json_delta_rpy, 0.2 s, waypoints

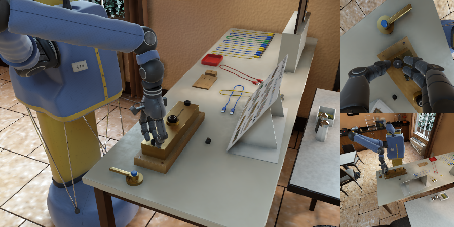R 684 -126 108, 0 -1 -100, -95 31 0, 31, tips 0 -27 176, 15 26 178, -15 26 178. Base. Camera 1393 -814 816, -58 63 -52, 74 67 -1

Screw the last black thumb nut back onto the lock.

{"arm": {"position": {"x": -0.3, "y": 0.6, "z": -0.5}, "rotation": {"roll": 0.0, "pitch": 0.0, "yaw": 24.5}, "thumb": {"thumb_x": 0.0, "thumb_y": 0.0, "thumb_z": -0.2}, "index": {"index_x": 0.0, "index_y": -0.8, "index_z": -0.1}, "middle": {"middle_x": 0.0, "middle_y": -0.2, "middle_z": 0.1}}}
